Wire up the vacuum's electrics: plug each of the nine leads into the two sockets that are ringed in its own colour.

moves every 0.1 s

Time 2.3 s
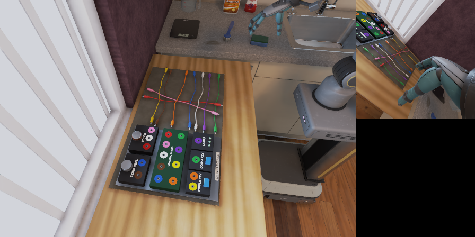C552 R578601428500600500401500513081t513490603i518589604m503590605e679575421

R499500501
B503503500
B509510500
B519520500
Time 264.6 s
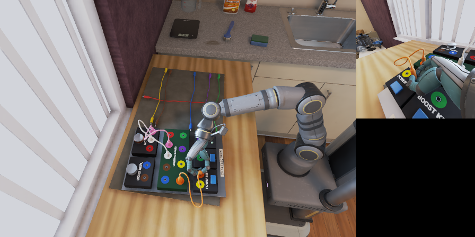C552 R519667321531562428407503462000t520533590i515550592m505534587e605626369

hold
R501514501
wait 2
R501512501t495502499i501497499m501500482
R500509501t495507496i501492496m501503476
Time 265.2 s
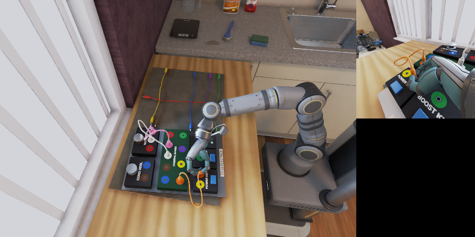C552 R519667320531563428407502462000t520533590i515551591m505534583e605626369

R500506501t496512493i502487493
R499499501t499514492i503486492m500502491
R499496501
R499494500m500500497
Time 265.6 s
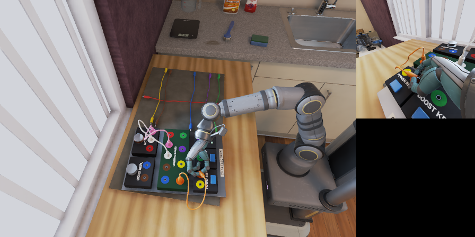C552 R519668321532562428407504462000t515532590i515550592m505536562e605627369

R499495500t502514492m500500497
R500494500t502510494i502490495
R500494501t501507497i501494497m500500497
R500494501
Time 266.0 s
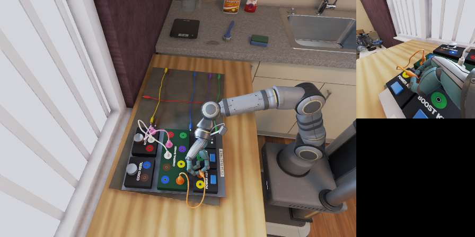C552 R519666321532562428407504462000t516532590i515550592m505536559e605626369

R500495501m500500497
R500496500t501507496m500500497
hold
hold
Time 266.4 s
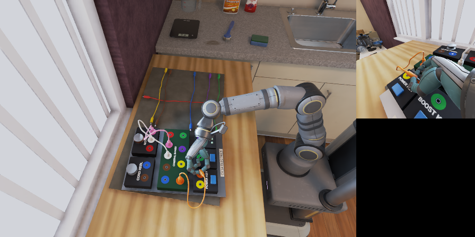C552 R519665321532562428407504462000t516532590i515551592m505536555e605626369

Rm500500498
hold
R500500501
hold
Rt502507496m500501499
hold
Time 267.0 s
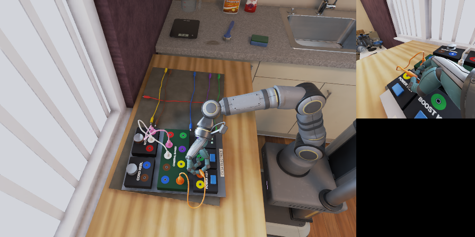C552 R519665321532562428407504462000t516532590i515551592m505536553e605626369

hold
hold
hold
R499492504
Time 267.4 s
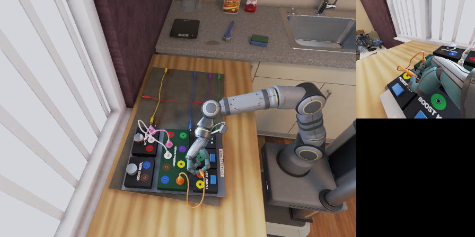C552 R519665321532562428407504462000t517532590i515551592m505537553e605626369

R498483508
R497474516501500500500
R496470524503501500500
R494475534506503501500
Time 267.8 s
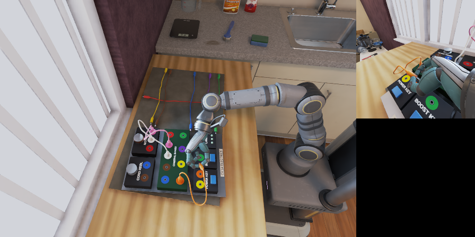C552 R518658325532563429407505463000t517532590i515551592m505537553e605626370

R493483542508504501500
R493491547510505502500
R493495548511505502500
R493496548511505502500
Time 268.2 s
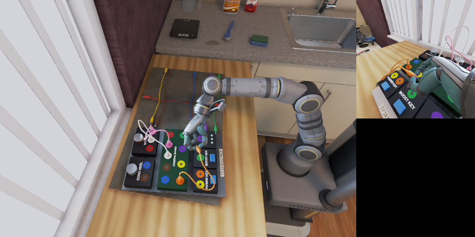C552 R516654339527570434406507468000t517532590i515551592m505537553e605627371

R492497548511505501500
R490500548511505501500
R488503546512505502500
R485510544511505502500
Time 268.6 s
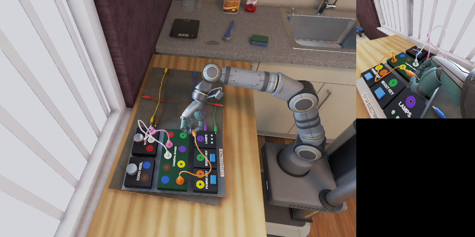C552 R513654355523578442404509474000t517532590i515551592m505537553e603629374

R483515541511504502500
R480521538510504501500
R478524535509504501500
R477526533509504501500
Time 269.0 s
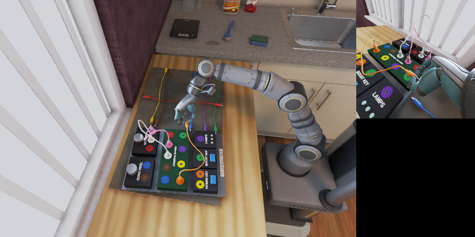C552 R507660368519585451403510480000t517532590i515551592m505537553e597633377

R477527531509504502500
R480527528508504502500
R483526523506503501500
R487523516504502501500
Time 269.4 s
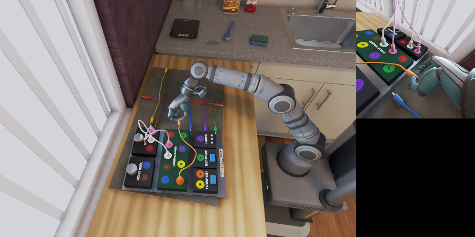C552 R500669378516589458402510485000t517532590i515551592m505537553e592638380

R490521511
R493517506
R495515504
R497511503
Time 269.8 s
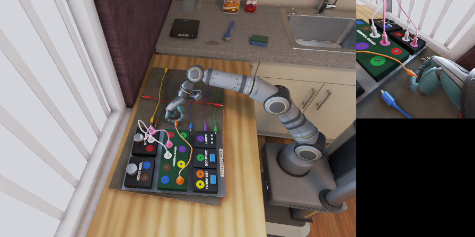C552 R497675381515590459401510486000t517532590i515551592m505537553e590641381

R498508502
hold
R499502501
hold
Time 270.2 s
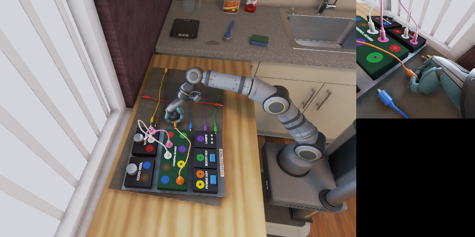C552 R497677381515590459401510486000t517532590i515551592m505537553e589641382

hold
hold
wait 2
Rt501505498i501496498
Rt500501500i500499500
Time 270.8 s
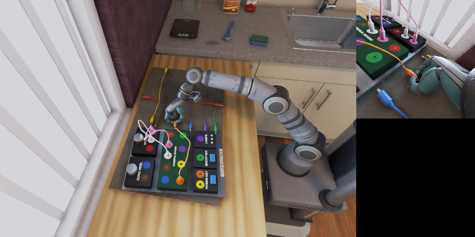C552 R497677381515590459401510486000t518532590i515551592m505537553e589641382

Rt500499500i500501500
Rt500498500i500501500
Rt500498500i500502500
Rt500497500i500502500
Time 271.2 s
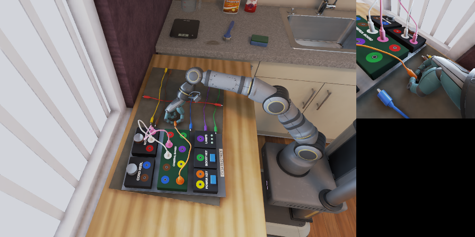C552 R497677381515590459401510486003t517530591i515553592m505537553e589641382

Rt499494500i499504500m500500502
Rt498494500m500500505
Ri500502500m500500506
Rt498498500m500500505
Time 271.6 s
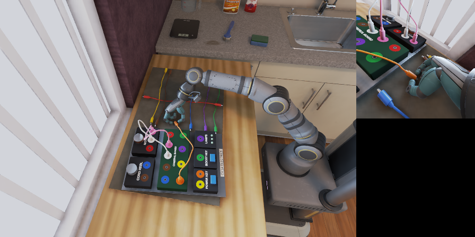C552 R497677381515590459401510486010t516524591i514556592m505537558e589641382

Rm500500505
hold
R500499500
R500495501m500500501
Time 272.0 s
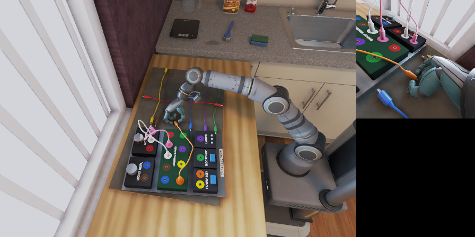C552 R497677381515590459401510486011t515523591i515556592m505537562e589641382

R501489502
R501482503
R501478504
R500479504
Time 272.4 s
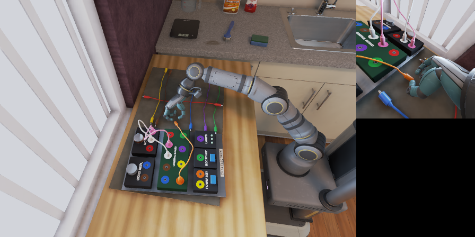C552 R497671382515590459401510486011t515523591i515556592m505537562e588642382

R500484503
R500490501
hold
hold
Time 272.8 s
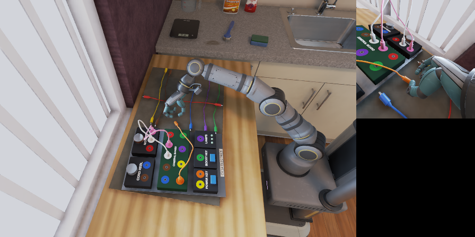C552 R497668382515590459401510486011t515523591i515556592m505537562e587644382

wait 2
R501500499503499501500
R501500498507497503500
R501500495512496505500
R501500494516495507500
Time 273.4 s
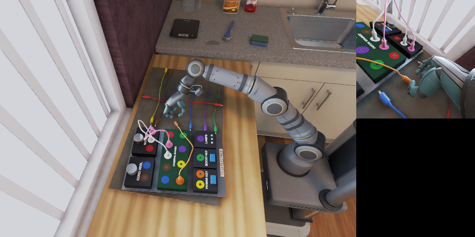C552 R497668382513593465402508484011t515523591i515556592m505537562e588642380

R501501492519494508500
R501501492520494508500
R501501492520494508500
R502501492519494508500
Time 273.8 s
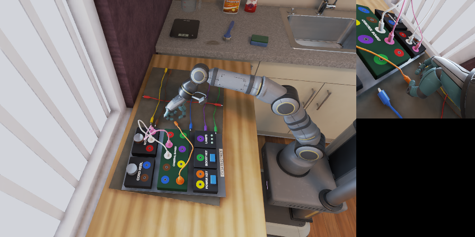C552 R497669380507599487402504479011t515523591i515556592m505537562e594635375

R502501491519494508500
R502501491519494508500
R501501493516495506500
R501501495513496505500
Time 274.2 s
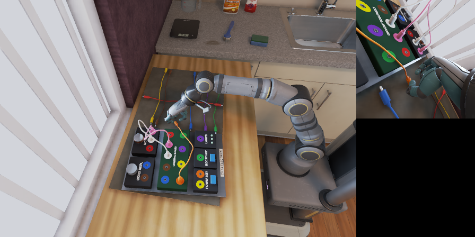C552 R497670378498600508404500473011t515523591i515556592m505537562e599630370

hold
hold
R500500500
hold
hold
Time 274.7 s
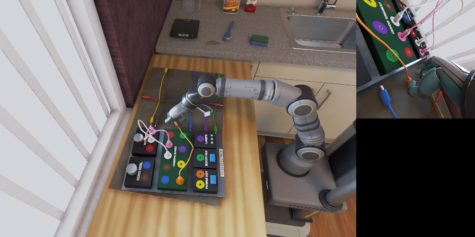C552 R497670377495599515404500471011t515523591i515556592m505537562e601629369

R499503502
R498506504499501500500
R498510505499502500500
R498512505499503499500
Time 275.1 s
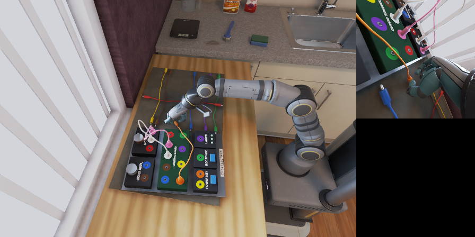C552 R497672378496599514404500472011t515523591i515556592m505537562e600629369

R499512504
R499511503
R499508502
R500506501
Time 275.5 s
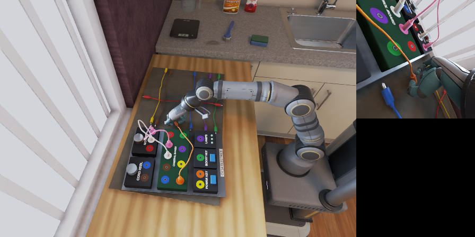C552 R496676379497599514403500474011t515523591i515556592m505537562e600629369

hold
hold
hold
Rt500502500i500496500
Rt500505500i500494500
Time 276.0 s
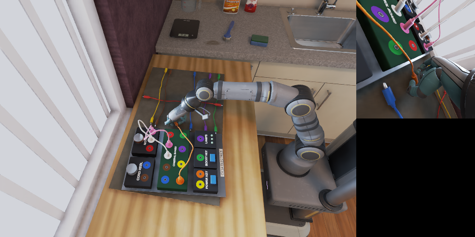C552 R497676379497599514403500474009t515524591i515555592m505537562e600629369

hold
Rt500503500i501494499
Ri501494499
Rt500496500i501498500
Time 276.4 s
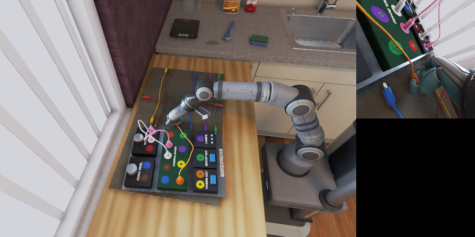C552 R497676379497599514403500474003t515527591i515549592m505537562e600629369

Rt500499499i500498499
Rt500503497i500497497m500500498
Rt501505497i501495496m500500497
Ri501496497
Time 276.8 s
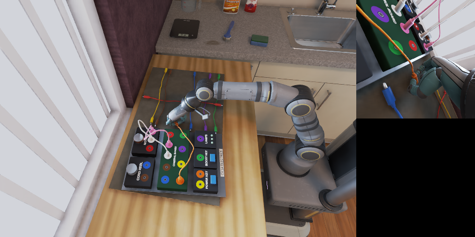C552 R497676379497599514403500474003t515527589i516548591m505537560e600629369

Rt500505499i501494498m500500497
hold
Rm500500497
Rt500506498i501494497
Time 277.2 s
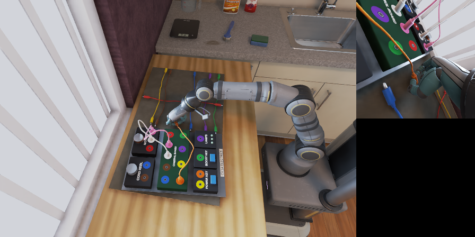C552 R497676379497599514403500474002t515527590i515547592m505537557e600629369

hold
R500498500t501509496i502491495m500500498
R500495500t502512495i503488493m500500498
R500490500t502513494m500500498
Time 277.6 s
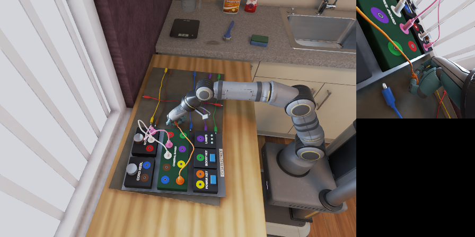C552 R497675379497599514403500474002t515528590i516547592m506537555e600629369

R500485501i502487492m500501498
R500484501
R500486501
R500490500
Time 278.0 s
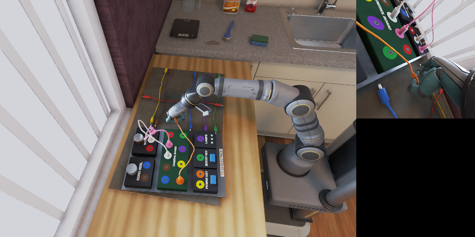C552 R497671379497599514403500474002t515528590i516547592m505538553e600629369

hold
hold
hold
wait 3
R501488498495501500500
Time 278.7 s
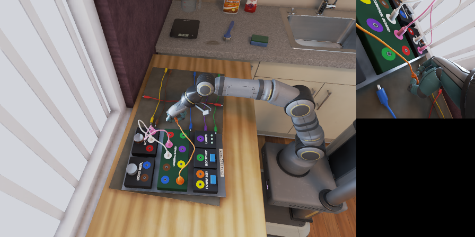C552 R497670379497599514403500474002t515528590i516547592m505538553e600629369

R502474494491502500500
R504458488485504499500
R507450481481505499500
R510452474478506498500
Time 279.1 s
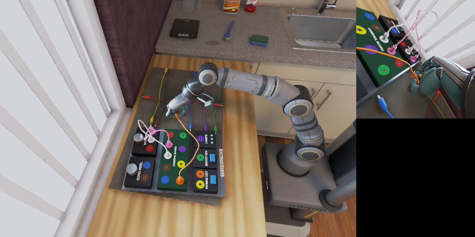C552 R498657374497600497402497479002t515528590i516547592m505538553e599630370

R514459467476506498500
R517470461476506498500
R519478456476506498500
R520483453476506498500
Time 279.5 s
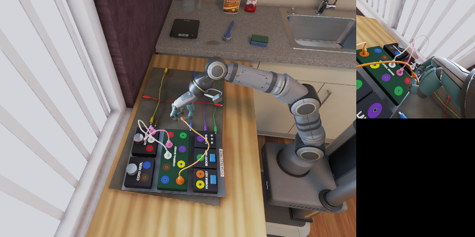C552 R503647360498596471401494487002t515528590i516547592m505538553e603628369

R521485452476506498500
R521485452476507498500
R522485452476507498500
R522486452476506498500
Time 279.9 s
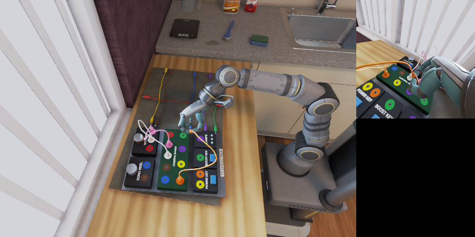C552 R510641343497584446400493496002t515528590i516547592m505538553e612623365

R521488453476506498500
R519494456476506498500
R517503460476506498500
R513520466477506498500
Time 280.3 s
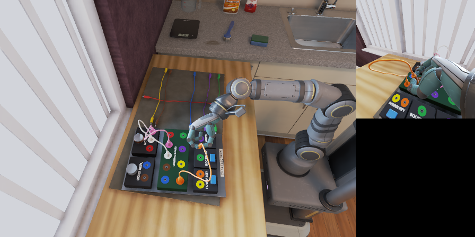C552 R516639329494569428400495504002t515528590i516547592m505538553e622620361

R509536473477506498500
R504548482479506498500
R502551489482505498500
R500543494487504499500
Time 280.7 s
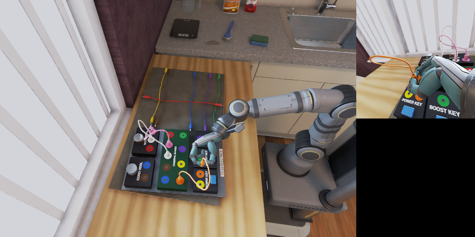C552 R518654321490548413401499511002t515528590i516547592m505538553e626620360

R500532497491503499500
R499518499t501512495i503487491
hold
hold
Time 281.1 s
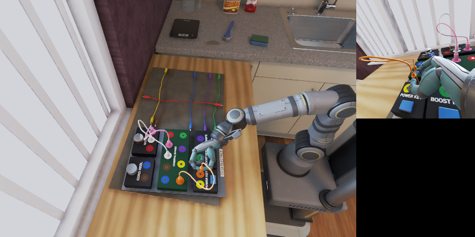C552 R518660320488543411401500513002t514528590i515547592m505538553e624620360

hold
hold
R500503500
R500507500501500500500
R500510500502500500500
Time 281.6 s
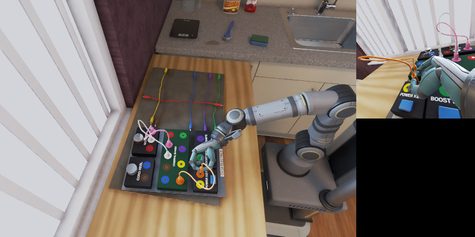C552 R518661320488543411401500513002t514528590i515547592m505538553e624620360

R499510500
R499508500
R499506500501500499500
R500504500
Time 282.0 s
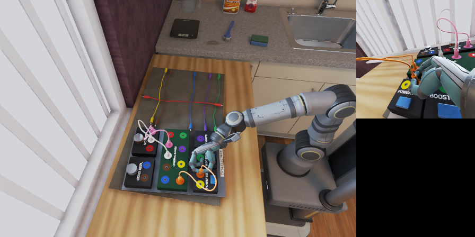C552 R517664319488545411401500513002t514528590i515547592m505538553e623620360

R500503500
R500504501500500500500
hold
R499503501
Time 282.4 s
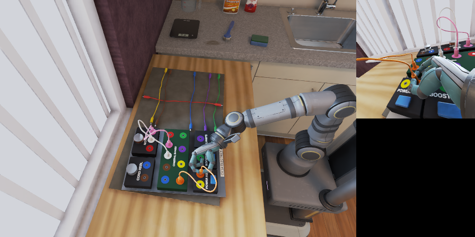C552 R518664319488545412401500513002t514528590i516547592m505538553e623620360

hold
hold
R500502500
hold
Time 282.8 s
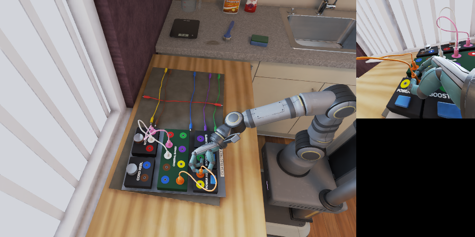C552 R518664320488545412401500513002t515528590i516546592m505538553e623620360

hold
Rm499499504
Rm499500506
hold
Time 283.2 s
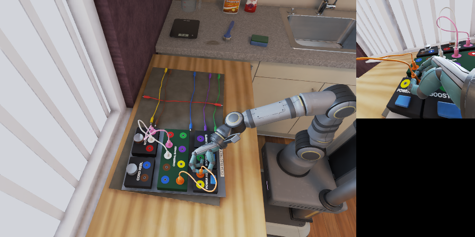C552 R518665319488545412401500513001t515528590i516547592m505537556e623620360

Rm500500505
Rm500499504
Rm500499504
Rm500499503
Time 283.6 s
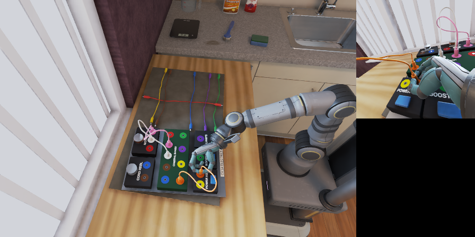C552 R518665319488545412401500513000t515528590i516547592m505536562e623620360

hold
hold
Rm500498503
Rm500499503
Rm500499503
Rm500499504
hold
Rm500499503
Rm500499503
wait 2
Rm500499504
hold
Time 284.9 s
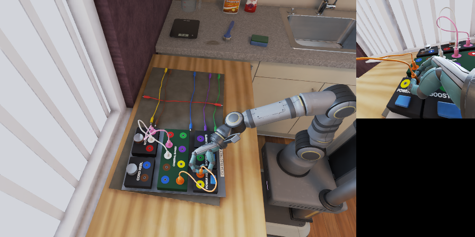C552 R518665319488545412401500513000t515528590i516547592m505531572e623620360

Rm500500504
Rm500500504
Rm499500504
Rm499501504
hold
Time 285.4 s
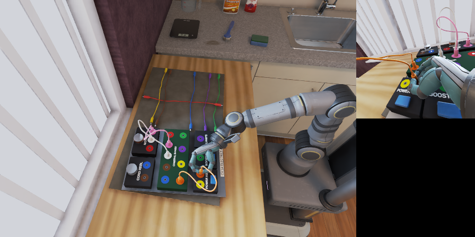C552 R518665320488545412401500513000t515528590i516547592m505530575e623620360

hold
hold
Rm500501506
hold
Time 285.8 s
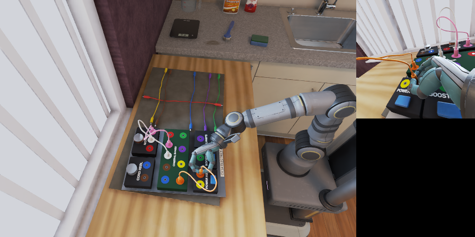C552 R518665320488545412401500513000t515528590i515547592m504530576e623620360

Rm501501507
Rm501503507
Rm500504508
Rm499505509
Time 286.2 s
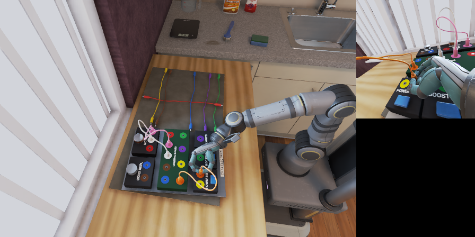C552 R517665320488545412401500513000t515528590i515547592m506530580e623620360

R500502499
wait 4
R500503498
R500505498
R500506498
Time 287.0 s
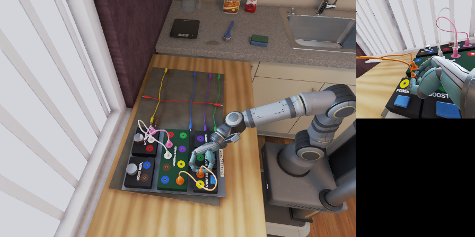C552 R517665320488545412401500514000t515528590i515547592m505532582e623620360

R501507498
R501507497
R502508497
R501509497
